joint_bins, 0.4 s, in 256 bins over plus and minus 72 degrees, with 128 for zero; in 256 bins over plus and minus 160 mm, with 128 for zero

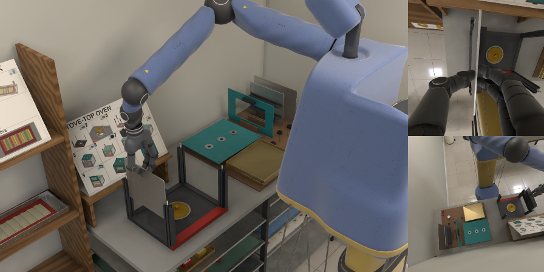R joints 109 -17 -119 83 -64 23 -80, 663 304 313, 0 -10 -99, -1 -99 10, 0, tips 0 -11 176, 15 9 178, -15 9 178. Torso joints 903. Base. Camera -582 1253 1440, 59 -60 -54, -72 -69 -2

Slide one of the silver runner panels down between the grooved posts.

113 128 129 123 123 116 123 0 128 128 128 128 128 128 128 128 128 127 128 128 128
